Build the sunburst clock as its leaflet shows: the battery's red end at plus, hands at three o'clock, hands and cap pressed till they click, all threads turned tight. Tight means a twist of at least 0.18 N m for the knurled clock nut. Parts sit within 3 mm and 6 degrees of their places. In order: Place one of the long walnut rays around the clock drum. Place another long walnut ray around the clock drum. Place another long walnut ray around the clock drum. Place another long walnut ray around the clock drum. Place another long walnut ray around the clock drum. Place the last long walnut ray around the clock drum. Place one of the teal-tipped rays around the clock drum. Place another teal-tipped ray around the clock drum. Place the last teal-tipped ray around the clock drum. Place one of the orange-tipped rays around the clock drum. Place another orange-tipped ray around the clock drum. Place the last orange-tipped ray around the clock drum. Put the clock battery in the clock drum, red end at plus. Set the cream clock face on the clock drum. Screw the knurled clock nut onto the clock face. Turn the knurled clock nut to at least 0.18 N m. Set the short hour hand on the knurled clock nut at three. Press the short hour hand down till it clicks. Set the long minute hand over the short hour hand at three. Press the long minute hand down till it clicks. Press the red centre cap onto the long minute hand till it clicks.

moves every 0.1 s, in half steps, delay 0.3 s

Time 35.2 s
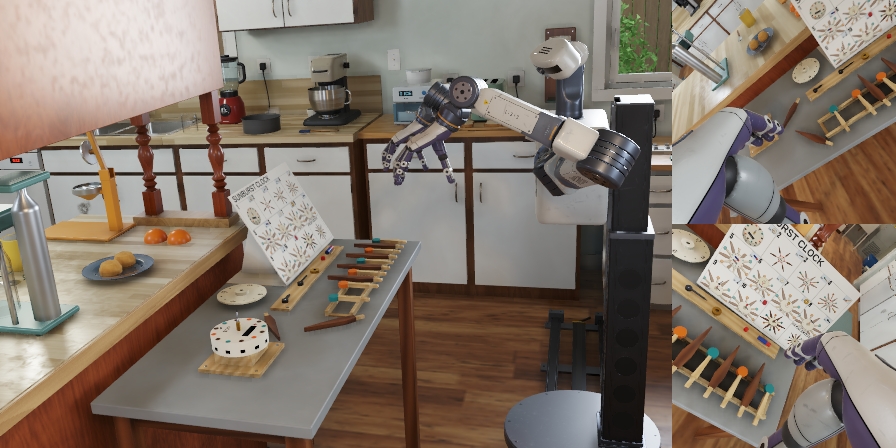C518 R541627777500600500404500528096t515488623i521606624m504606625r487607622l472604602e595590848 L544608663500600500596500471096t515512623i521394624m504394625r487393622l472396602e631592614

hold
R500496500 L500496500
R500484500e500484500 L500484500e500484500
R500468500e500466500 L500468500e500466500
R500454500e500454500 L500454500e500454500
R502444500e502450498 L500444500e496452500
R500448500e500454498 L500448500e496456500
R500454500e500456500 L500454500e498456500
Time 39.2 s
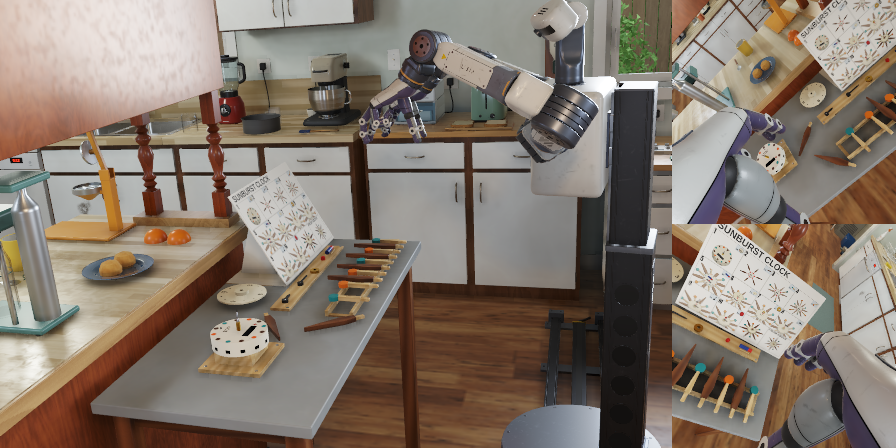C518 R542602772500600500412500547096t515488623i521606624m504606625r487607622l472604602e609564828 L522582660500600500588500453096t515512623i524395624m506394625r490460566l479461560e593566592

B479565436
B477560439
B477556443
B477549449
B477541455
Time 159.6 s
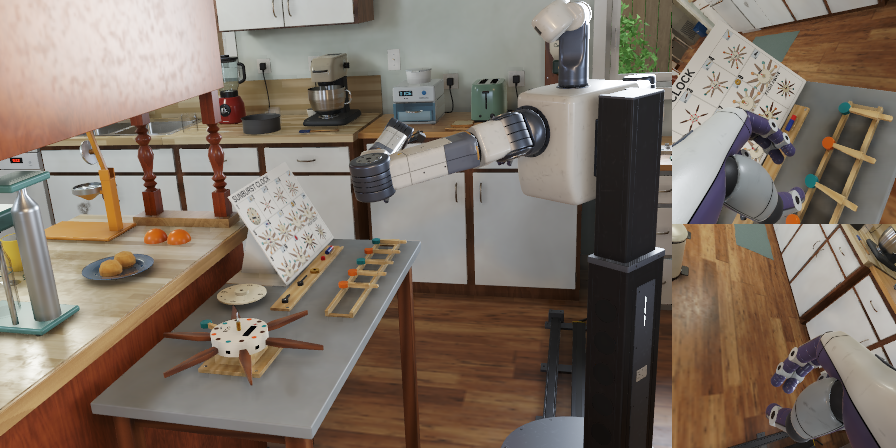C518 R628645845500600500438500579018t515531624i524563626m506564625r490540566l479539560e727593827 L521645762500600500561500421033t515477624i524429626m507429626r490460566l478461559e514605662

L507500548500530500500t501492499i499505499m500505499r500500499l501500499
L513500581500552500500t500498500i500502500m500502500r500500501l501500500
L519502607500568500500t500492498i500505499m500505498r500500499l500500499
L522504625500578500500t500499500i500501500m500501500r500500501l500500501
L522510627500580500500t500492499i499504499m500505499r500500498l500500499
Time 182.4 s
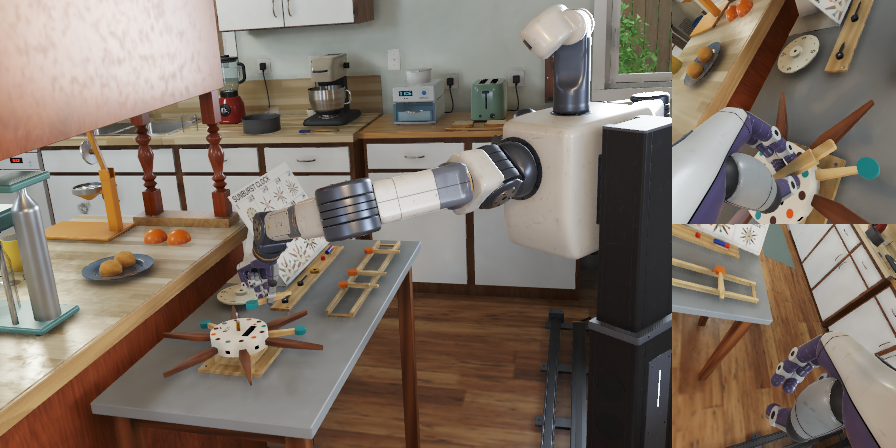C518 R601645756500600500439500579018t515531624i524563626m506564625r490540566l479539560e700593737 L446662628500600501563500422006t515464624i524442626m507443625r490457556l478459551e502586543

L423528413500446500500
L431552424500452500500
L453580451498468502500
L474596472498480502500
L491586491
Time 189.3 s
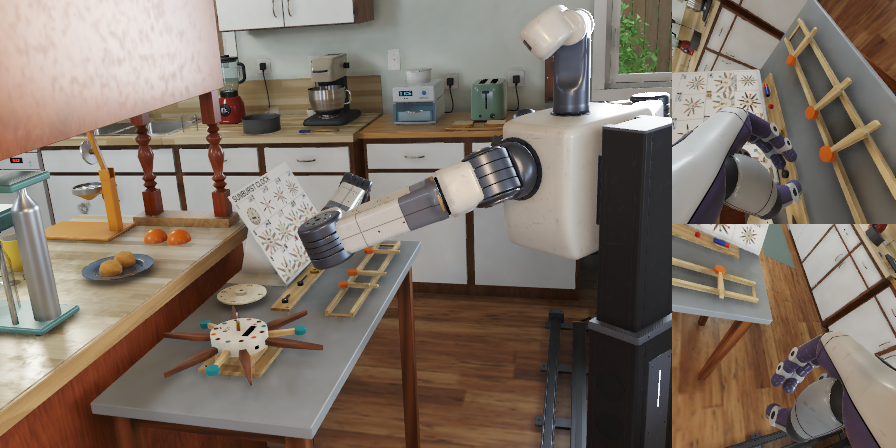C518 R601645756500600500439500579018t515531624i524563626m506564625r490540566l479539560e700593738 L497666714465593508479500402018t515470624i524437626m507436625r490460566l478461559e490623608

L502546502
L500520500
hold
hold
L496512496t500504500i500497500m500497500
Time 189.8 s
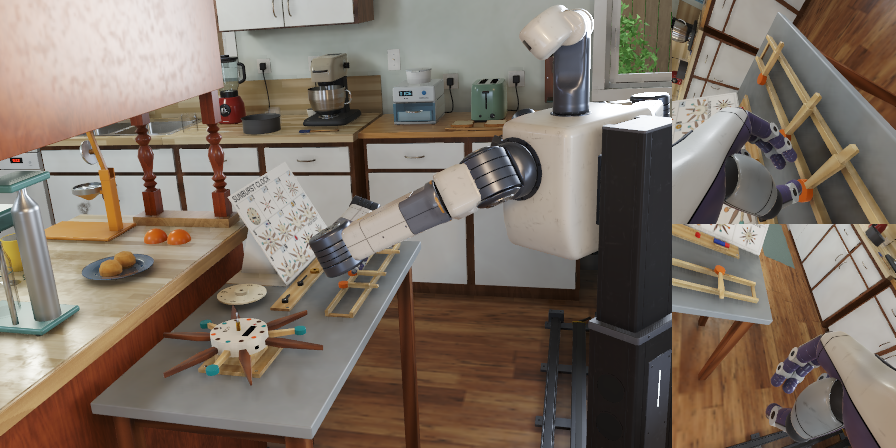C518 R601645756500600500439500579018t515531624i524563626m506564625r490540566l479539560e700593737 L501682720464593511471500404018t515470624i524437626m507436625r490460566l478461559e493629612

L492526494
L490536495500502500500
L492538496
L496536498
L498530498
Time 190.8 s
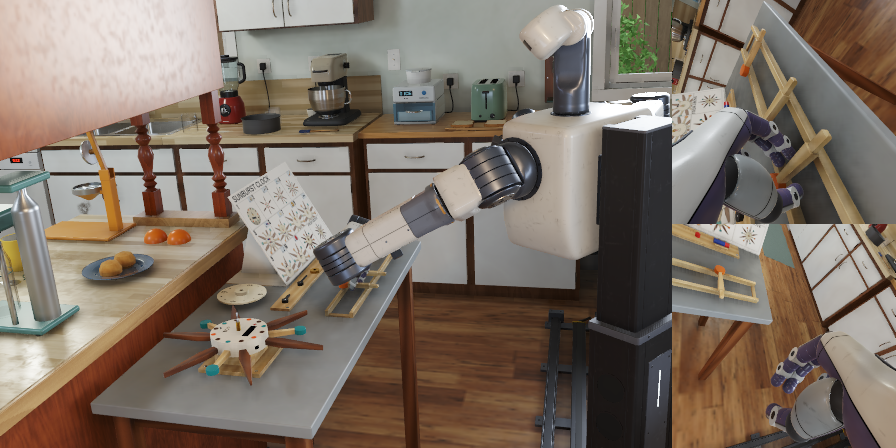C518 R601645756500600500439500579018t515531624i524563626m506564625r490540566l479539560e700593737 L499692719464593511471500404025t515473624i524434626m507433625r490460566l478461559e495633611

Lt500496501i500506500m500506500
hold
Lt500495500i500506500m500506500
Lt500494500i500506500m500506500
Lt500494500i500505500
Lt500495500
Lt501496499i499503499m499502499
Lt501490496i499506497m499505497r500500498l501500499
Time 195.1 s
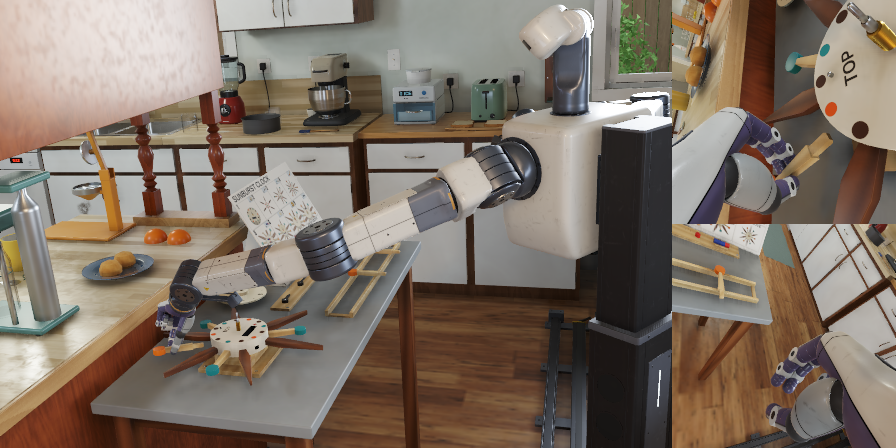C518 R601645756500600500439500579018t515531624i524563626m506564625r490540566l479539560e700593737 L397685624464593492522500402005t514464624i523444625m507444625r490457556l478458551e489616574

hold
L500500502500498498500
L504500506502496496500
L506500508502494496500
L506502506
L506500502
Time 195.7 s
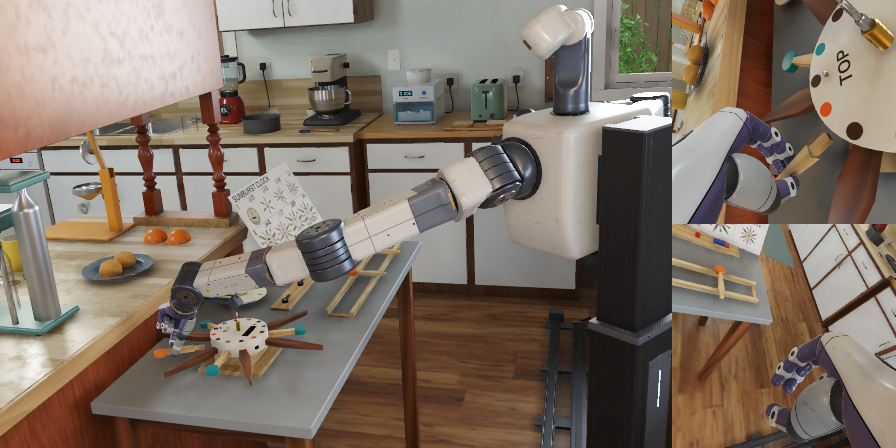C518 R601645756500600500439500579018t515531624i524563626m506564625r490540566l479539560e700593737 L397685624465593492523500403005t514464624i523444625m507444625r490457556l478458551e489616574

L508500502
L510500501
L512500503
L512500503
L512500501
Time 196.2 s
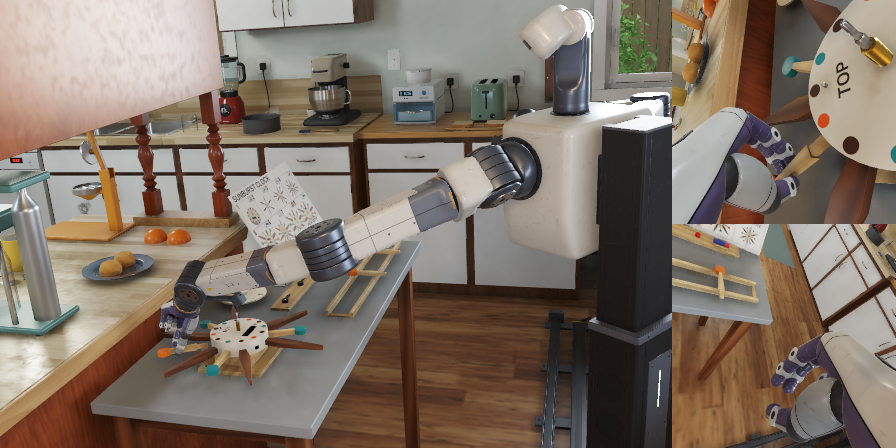C518 R601645756500600500439500579018t515531624i524563626m506564625r490540566l479539560e700593737 L400685625466594491525500403005t514464624i523444625m507444625r490457556l478458551e489615572

L512500501
L512500503
L510500503
L510500503
L512500503
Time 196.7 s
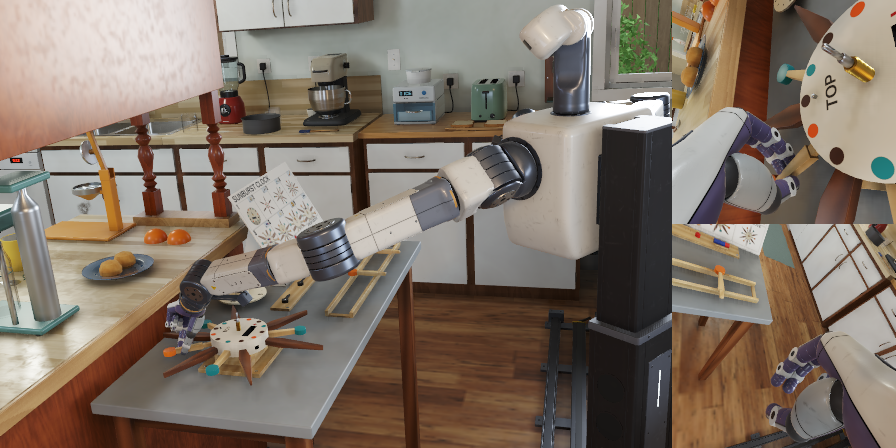C518 R601645756500600500439500579018t515531624i524563626m506564625r490540566l479539560e700593737 L403685625466594491525500403005t514464624i523444625m507444625r490457556l478458551e490613569

L512500503502502500500
L512500503
L512500503500502500500
L510500501
L506502502
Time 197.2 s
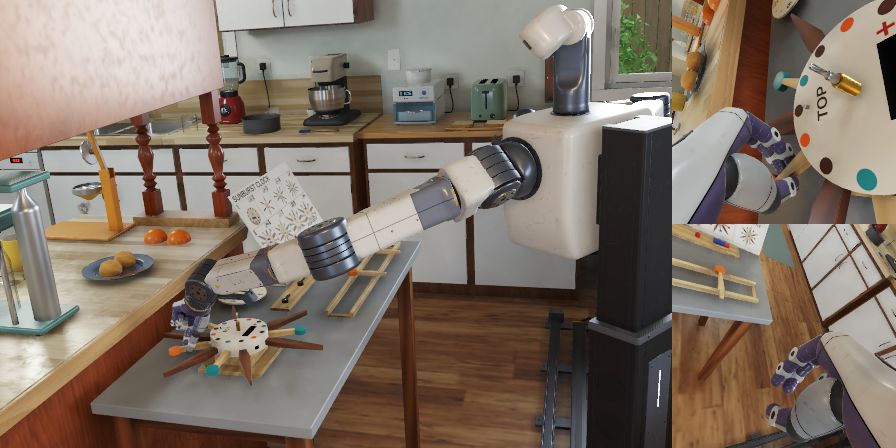C518 R601645756500600500439500579018t515531624i524563626m506564625r490540566l479539560e700593737 L405685626466594492524501403005t514464624i523444625m507444625r490457556l478458551e491612566

hold
L502502502500500498500
hold
Lt502485495
Lt501493498i500504499m499504499
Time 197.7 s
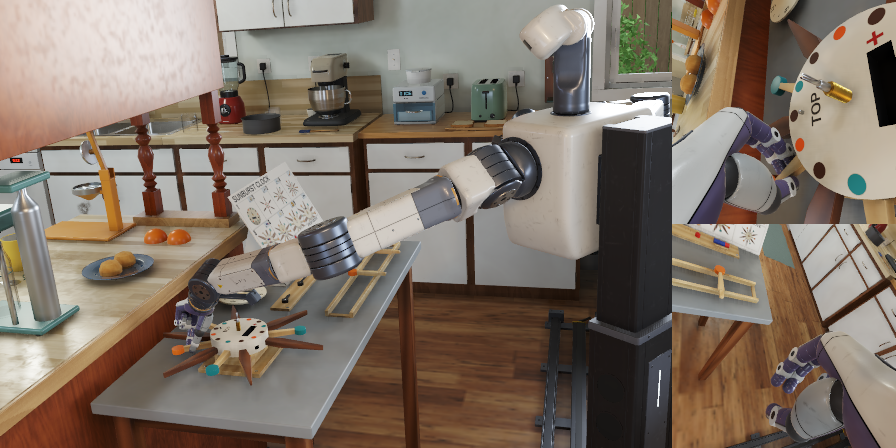C518 R601645756500600500439500579018t515531624i524563626m506564625r490540566l479539560e700593737 L407685627466594492524501403005t514464624i523444625m507444625r490457556l478458551e491612565

Lt500501500i500499500m500499500
Lt500502500i500497500m500497500
Lt500504500i500495500m501495500
Li500496500
Li500496500m500496500
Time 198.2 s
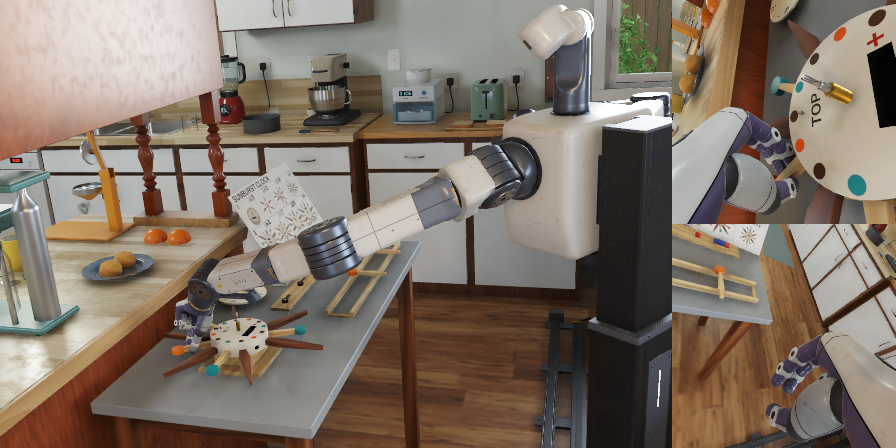C518 R601645756500600500439500579018t515531624i524563626m506564625r490540566l479539560e700593737 L407686627466594492524500403010t513467624i523442626m506442625r490457556l478458551e491612565

Lt501501500r500503503l500501501
Lr500502506l500502505
L500486498r500501505l500502504
L500466498r500500503
L504434504i501500500r500500502l501501503
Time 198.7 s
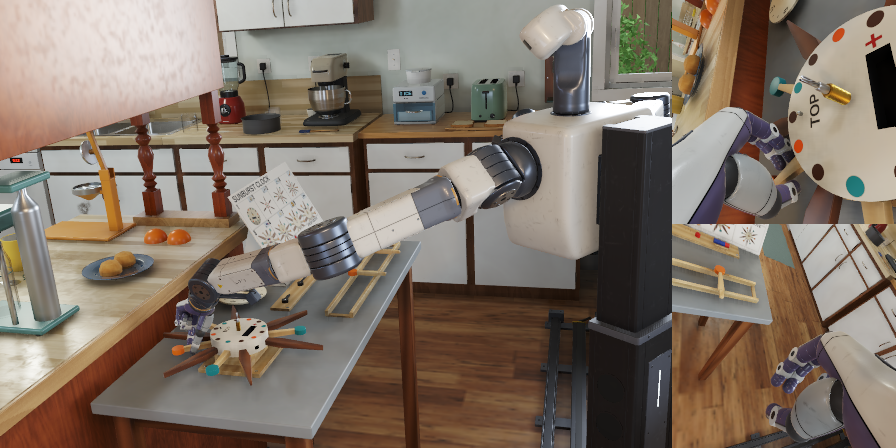C518 R601645756500600500439500579018t515531624i524563626m506564625r490540566l479539560e700593737 L407685627466594492524500403017t514469624i523437626m507437625r490460560l478460554e491612565

L511406513500502500500r500500502l501501503
L530404534500504498500r500500502
L552424557500508494500r500500502l500500502
L571454578502510492500r500500502
L580480591502512492500r500500502
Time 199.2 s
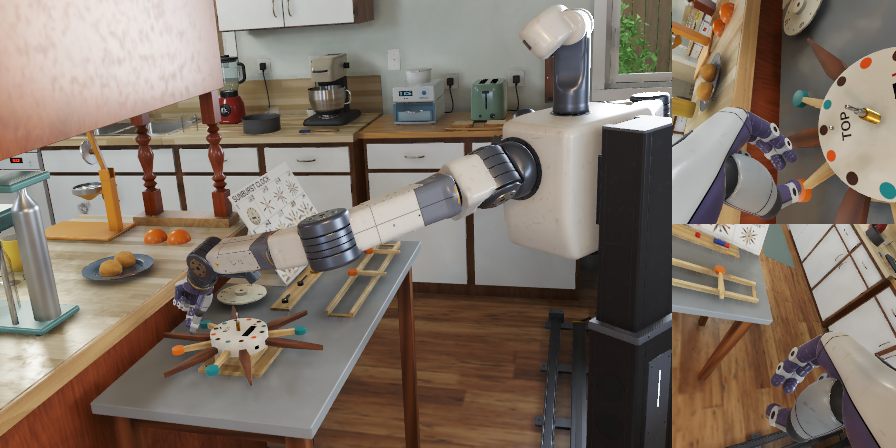C518 R601645756500600500439500579018t515531624i524563626m506564625r490540566l479539560e700593737 L409669630466594493523500403017t514469624i524437626m507437625r490459563l479462558e491604561

L586496597501514490500l500500501e489504525
L586500597501514490500
L586500597501512490500
L588500597501512490500
L588498599502514492500
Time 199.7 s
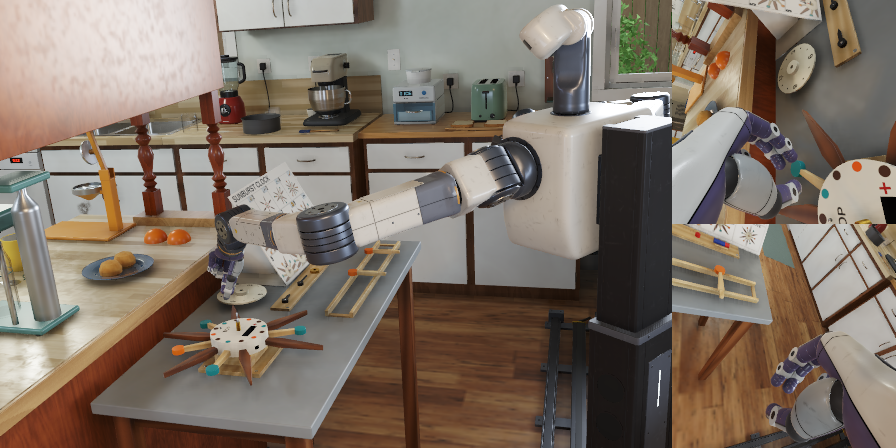C518 R601645756500600500439500579018t515531624i524563626m506564625r490540566l479539560e700593738 L432663655474596497511500401017t514469624i524437626m507437625r490459566l478461559e490604564

L588500599502514492500
L586502597499514490500
L586500597499512490500e490518567
L586498597499512490500e492518573
L588500597500514492500e495516578
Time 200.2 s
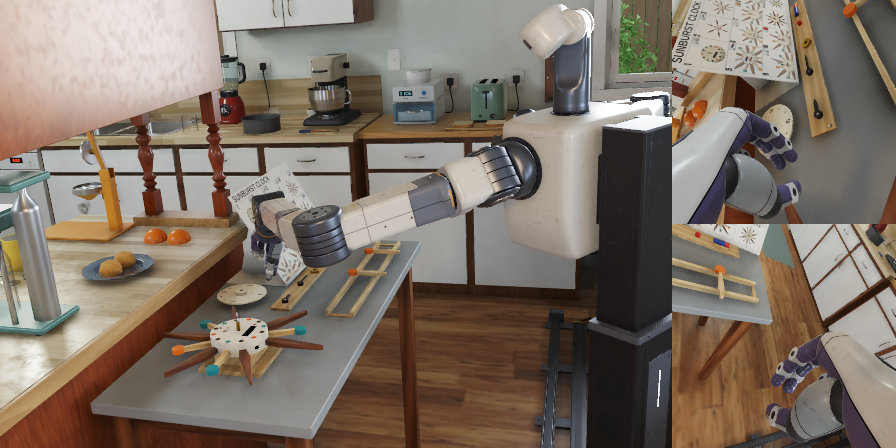C518 R601645756500600500439500579018t515531624i524563626m506564625r490540566l479539560e700593738 L453663678481598500500500400017t514469624i524437626m507437625r490459566l478461559e487610577

L588500597500514492500
L588500599499514490500
L586500599499512490500
L586500599500512492500
L588500599500514492500
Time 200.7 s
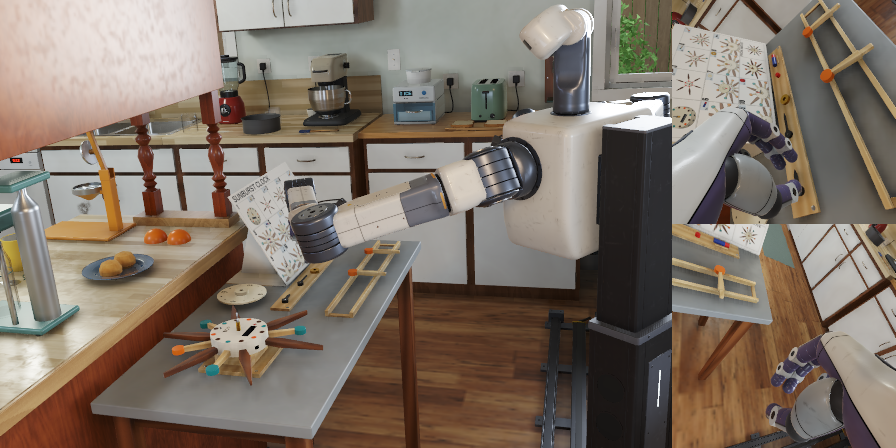C518 R601645756500600500439500579018t515531624i524563626m506564625r490540566l479539560e700593738 L477663706490599501487500401017t514469624i524437626m507437625r490459566l478461559e486614598

L588500599499514490500e526504601
L584508595500512492500
L582524591498512492500
L565554572498510494500
L545582551500506496500
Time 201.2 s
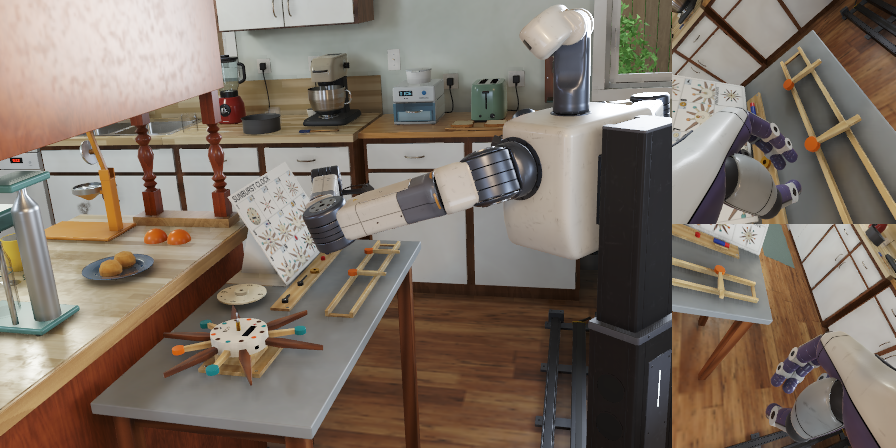C518 R601645756500600500439500579018t515531624i524563626m506564625r490540566l479539560e700593738 L498663729497600501477500403017t514469624i524437626m507437625r490459566l478461559e492617624

L524588525
L510572507502502500500
L500542500
L498518500500500500500
hold
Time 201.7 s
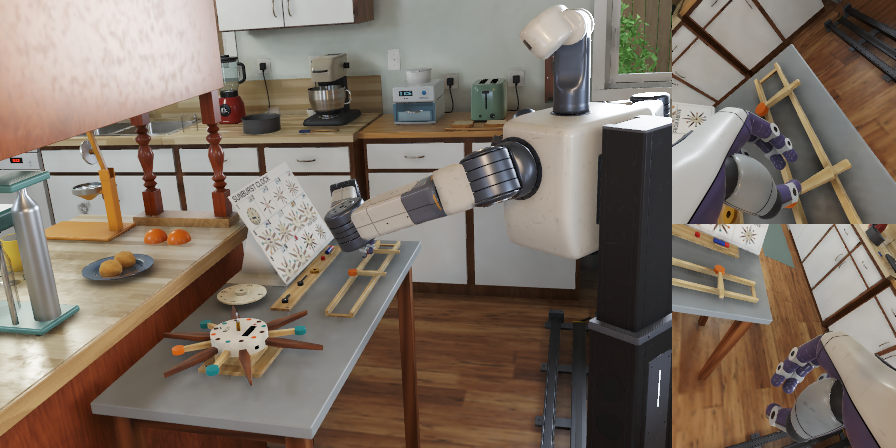C518 R601645756500600500439500579018t515531624i524563626m506564625r490540566l479539560e700593738 L508682741500600500472500404017t514469624i524437626m507437625r490459566l478461559e501626637

hold
hold
L498512498502502500500t501504500i500496500m500496500
L496526498
L494536496500502500500
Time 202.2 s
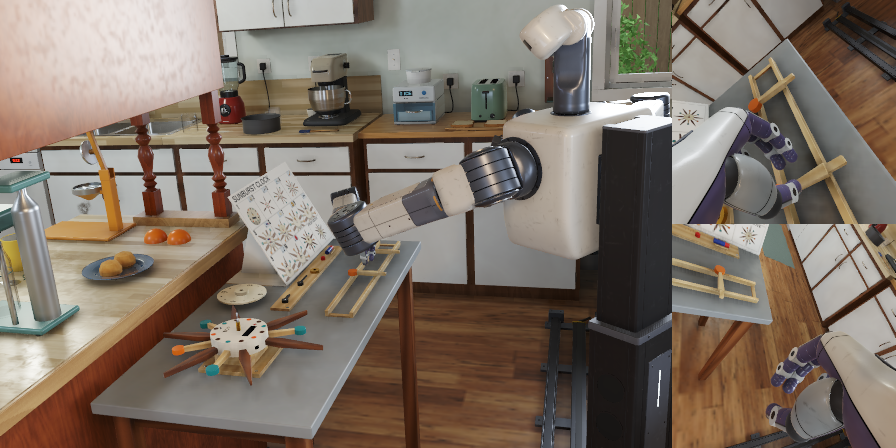C518 R601645756500600500439500579018t515531624i524563626m506564625r490540566l479539560e700593737 L508683741500600500472500404017t514469624i524437626m507437625r490459566l478461559e502627637

L494536498500504500500
L496534498
L500528500
L500514502
L500506500
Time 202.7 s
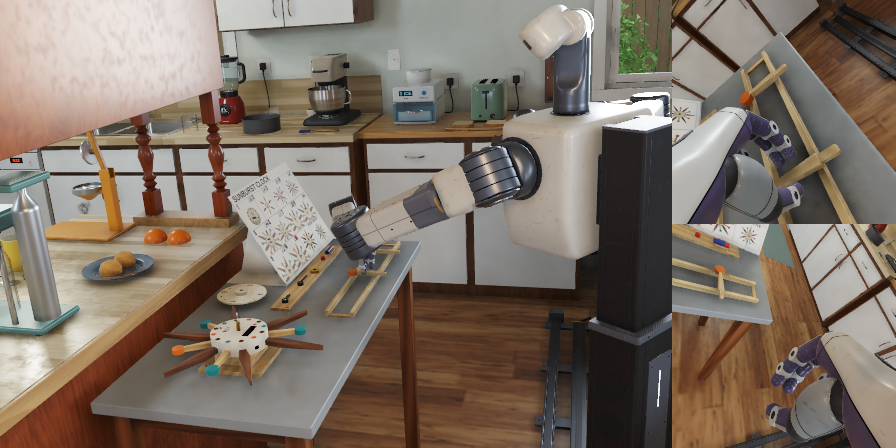C518 R601645756500600500439500579018t515531624i524563626m506564625r490540566l479539560e700593737 L507691740500600500469500405025t515473624i524433626m507433625r490459566l478461559e504630638

L500500500
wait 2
Lt500496500i500506500m500505500
hold
Li500506500m500505500
Lt500497500i500506500m500505500
Lt500497500i500505500m500505500
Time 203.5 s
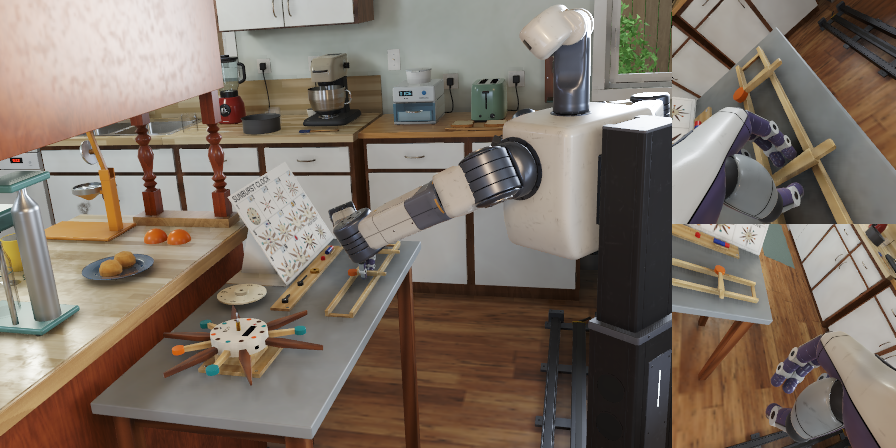C518 R601645756500600500439500579018t515531624i524563626m506564625r490540566l479539560e700593737 L507693740500600500469500405021t515471624i524436626m507435625r490459566l478461559e505631638

Lm500505500
Lt500497500
Li499503499m500501499
Lt501491497i498506498m499504498r500500498l501499498
Lt501484494i498509496m499507496r500500497
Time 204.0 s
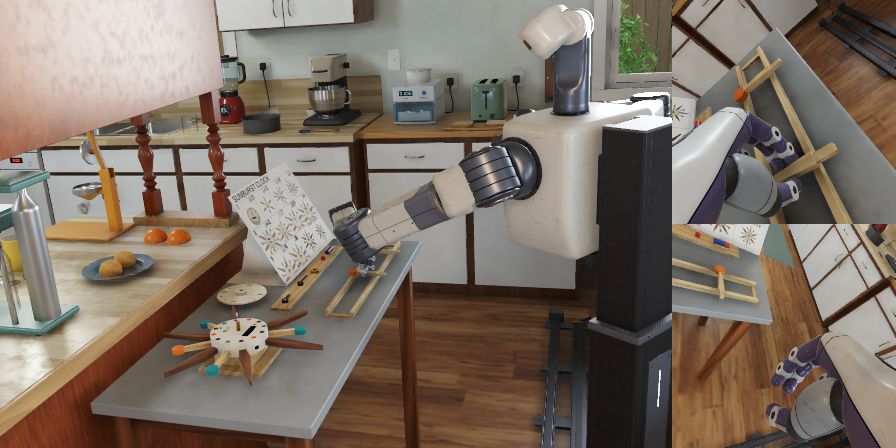C518 R601645756500600500439500579018t515531624i524563626m506564625r490540566l479539560e700593737 L507693740500600500469500405010t515468624i524443626m507443625r490459566l478461559e505631638

L500488500t502483493i498510496m499508496l501499497
L500468500t502483494i498510496r500500497l501500497e488482495
L500436500r500500497e477468491
L498406496500498500500t502484495l500500498e469456488
L493390482500490500500r500500497l500500498
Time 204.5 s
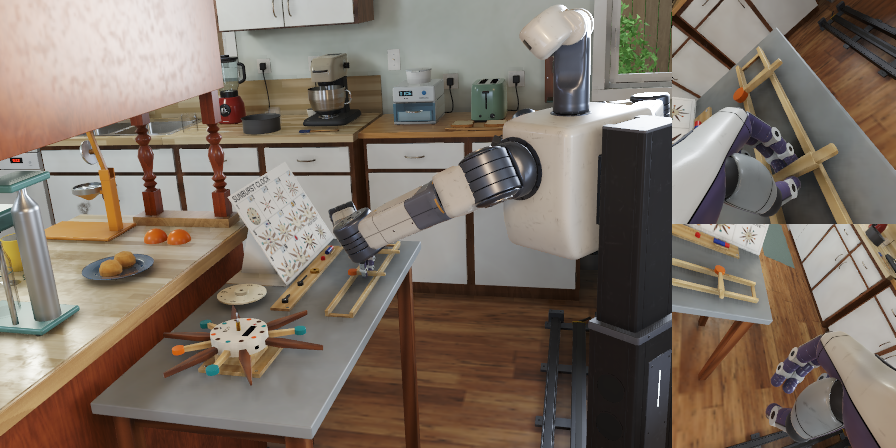C518 R601645756500600500439500579018t515531624i524563626m506564625r490540566l479539560e700593737 L507690740500600500469500405006t515465623i524444625m506444624r490459562l479460556e504630637

L486392461500478500500
L474418431500462500500r500499497l500499498
L460448404500446500500
L453478385498436498500
L453494379500432498500r499499498l500499499
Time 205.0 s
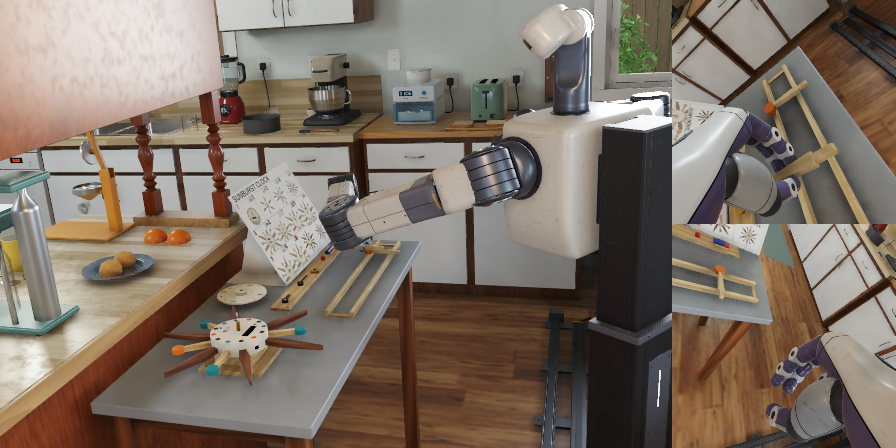C518 R601645756500600500439500579018t515531624i524563626m506564625r490540566l479539560e700593737 L505667735499600501480501402006t515465624i523444625m506444624r490460559l479461554e494619627

L453500379500430498500
L453502381500430498500
L451502379498430498500e492484402
L451502379498430500500
L448502375498428500500
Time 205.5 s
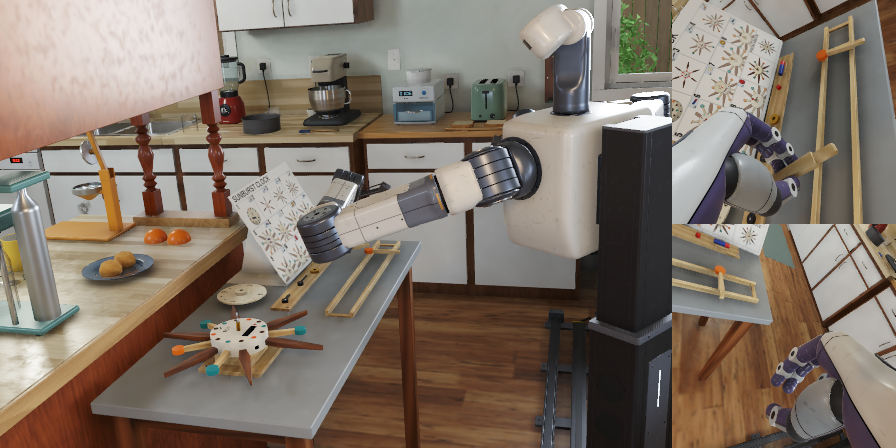C518 R601645756500600500439500579018t515531624i524563626m506564625r490540566l479539560e700593737 L493663705500600501537501407006t515465624i523444625m506444624r490458556l478459552e487618597

L450502377498430500500
L450502377498430498500
L453502379498430498500
L451502379498430498500
L448502377498430500500
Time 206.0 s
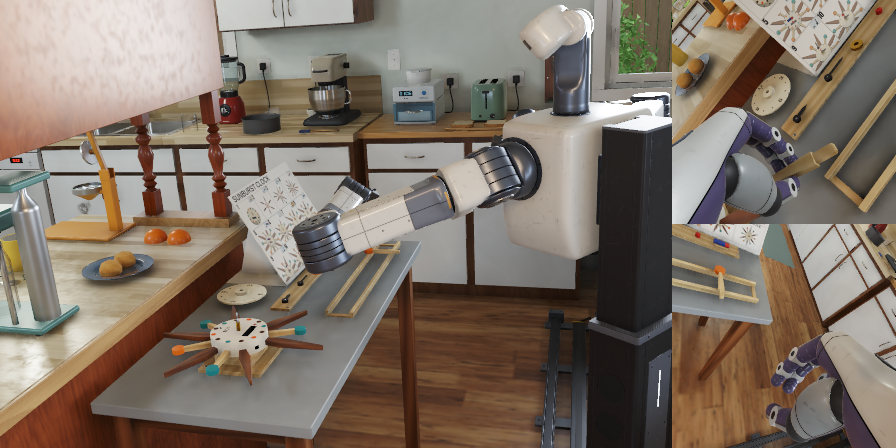C518 R601645756500600500439500579018t515531624i524563626m506564625r490540566l479539560e700593737 L481663674499600501584501446006t515465624i523444625m506444624r490458556l478459552e488612575

L448502375498428500500
L450504377498430498500
L451504379498430498500
L448504377498428498500
L453514381498432498500
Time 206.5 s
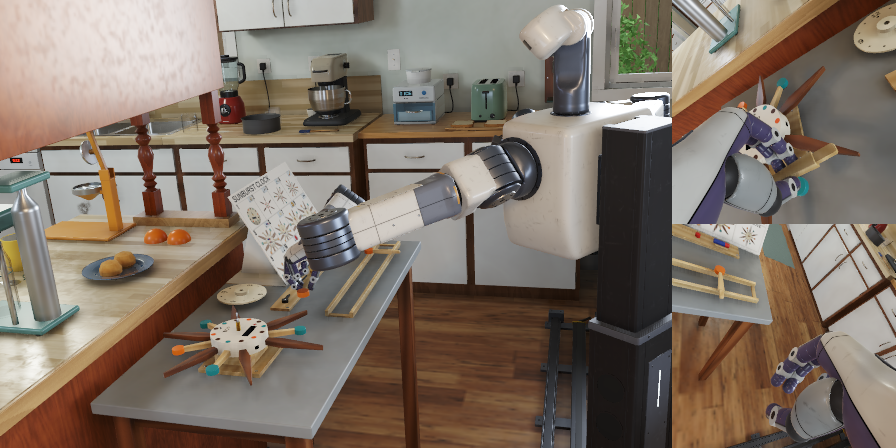C518 R601645756500600500439500579018t515531624i524563626m506564625r490540566l479539560e700593737 L469662642499600501600501504006t515465624i523444625m506444624r490458556l478459552e492603558

L455534391498438500500
L465562412498450500500
L477588443498468500500
L488592471500484500500
L495576490500494500500
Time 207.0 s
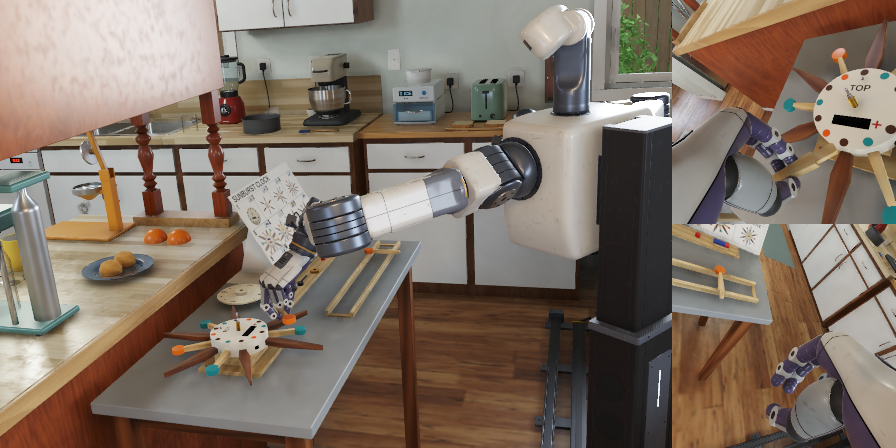C518 R601645756499600500439500579018t515531624i524563626m506564625r490540566l479539560e700593737 L456669611500600500578500562006t515465624i523444625m506444624r490458556l478459552e496596550

L500546498t501484494m500507497r500499499l500499499
L502520500
hold
hold
hold
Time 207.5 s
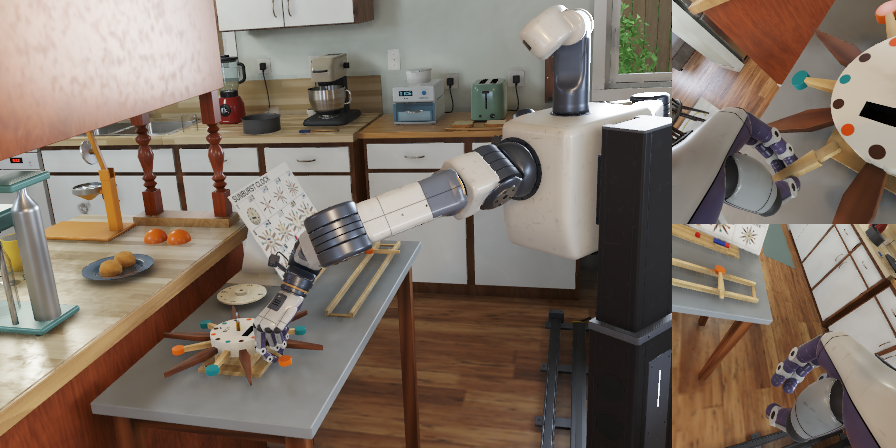C518 R601645756500600500439500579018t515531624i524563626m506564625r490540566l479539560e700593737 L455685607500600500574500568006t515465624i523445625m506444624r490457556l478458551e495601552

L500500504496496502500
L500498506492488504500e491514519
L500498508492486504500
L496500508
L494502508
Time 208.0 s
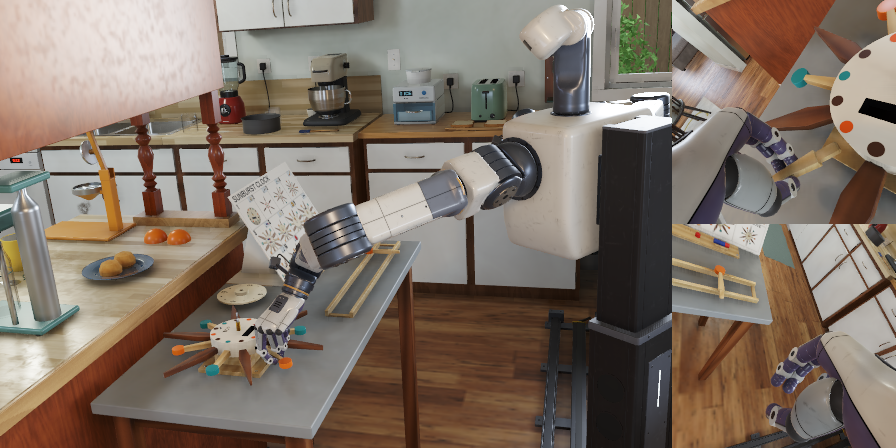C518 R601645756500600500439500579018t515531624i524563626m506564625r490540566l479539560e700593737 L455685607499600497571503570006t515465623i523445625m507444624r490457555l478458551e495603554

L493500508
L493500508
L493500508
L493500510
L493500510
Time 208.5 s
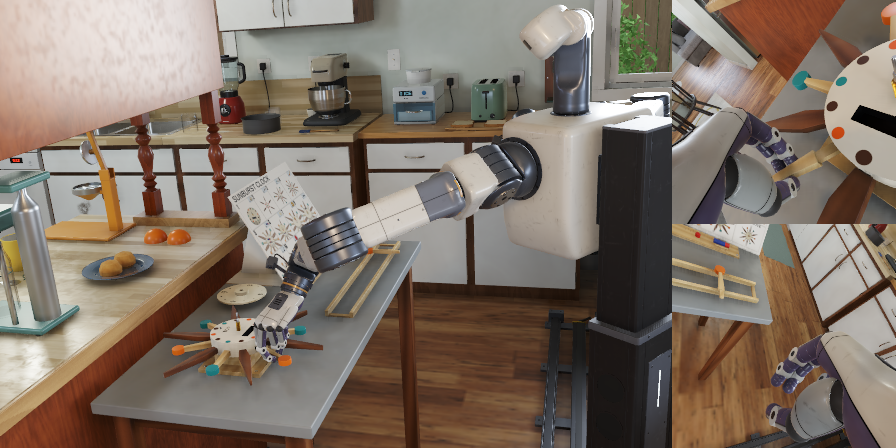C518 R601645756500600500439500579018t515531624i524563626m506564625r490540566l479539560e700593737 L453685609498600495569505573006t515465623i523445625m507444624r490457555l478458551e493605557

L493500508
L491500509
L491500509
L493500508
L493500508
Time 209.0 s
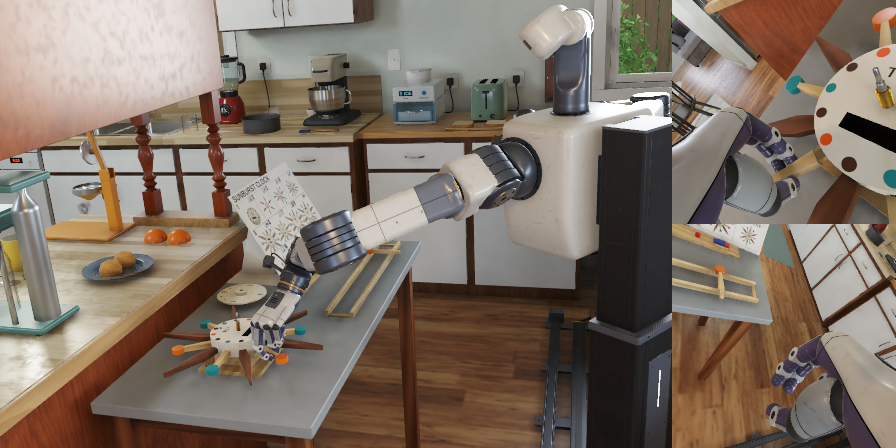C518 R601645756500600500439500579018t515531624i524563626m506564625r490540566l479539560e700593737 L451685611498600495569505573006t515465623i523445625m507444624r490457555l478458551e493607559

L493500508
L494500506
hold
hold
L498500502t501492498i499505499m500503499
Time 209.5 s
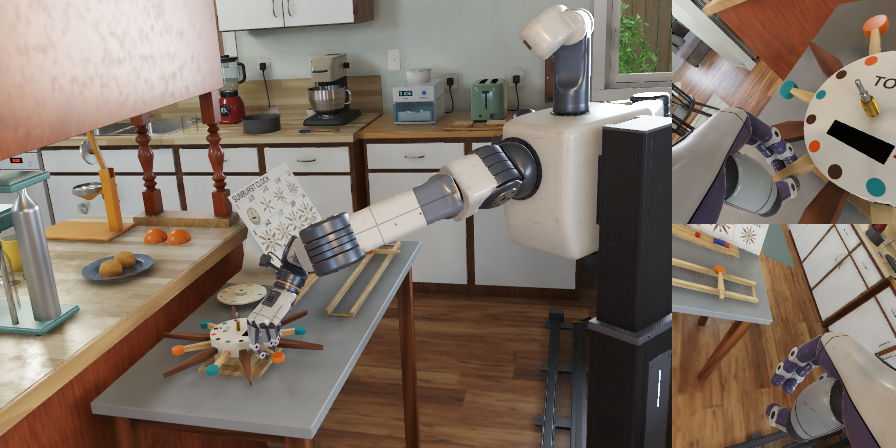C518 R601645756500600500439500579018t515531624i524563626m506564625r490540566l479539560e700593737 L450685613498600495569505573006t514465623i523445625m507444624r490457555l478458551e492608560

Lt501500500i500501500m500501500
Lt500502500i500498500m500498500
Lt500504500i500496500m500496500
hold
hold
Lt501500500i500496500m500497500r500501504l501502503
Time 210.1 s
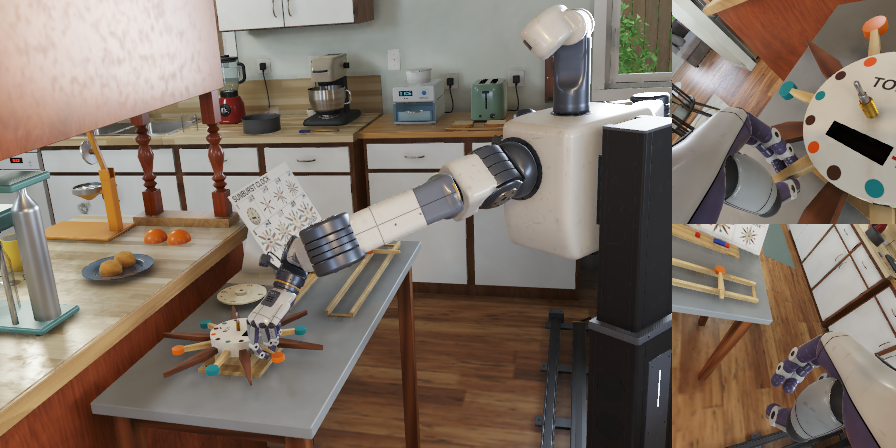C518 R601645756500600500439500579018t515531624i524563626m506564625r490540566l479539560e700593737 L449685614498600495569505573010t514468624i523443625m507443625r490457555l478458551e492608561

Lm500497500l501503505
L500490500r500502507l501503505
L500470500r500501503l500501505
L502442502500504500500t500500501r500500502
L509412509500508500500r500500502l500500503
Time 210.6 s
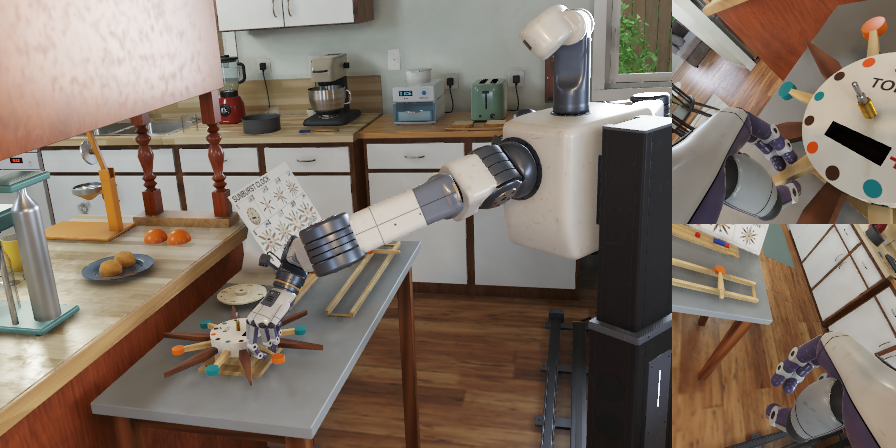C518 R601645756500600500439500579018t515531624i524563626m506564625r490540566l479539560e700593737 L449685614498600495569505573017t515469624i523438626m507438625r490458559l479460554e492608561

L520400527500522500500
L537406550500540498500r500500502
L552426569502558498500r500500502
L563450584502570498500r500500502
L568466590502576498500
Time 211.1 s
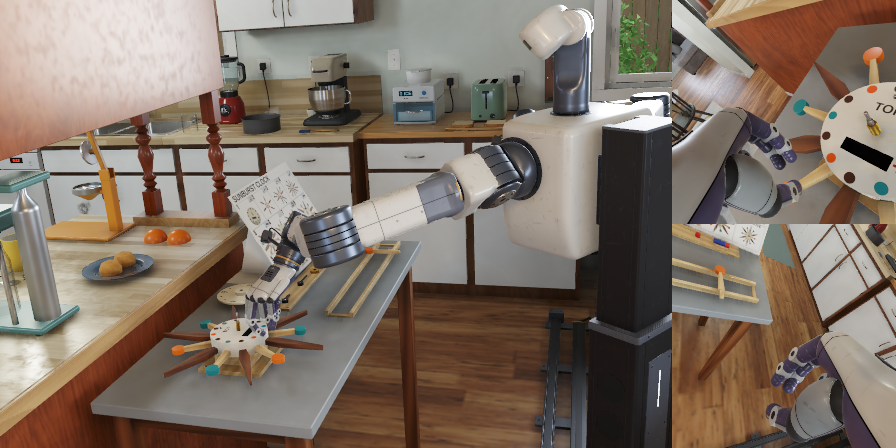C518 R601645756500600500439500579018t515531624i524563626m506564625r490540566l479539560e700593737 L452667617497600496576505564017t515469625i523437626m507437625r490459564l478461559e493602557

L570472592502576498500
L570474592502576498500e493502514
L570474596502578498500e489502523
L570474594500578496500
L570474594500578496500
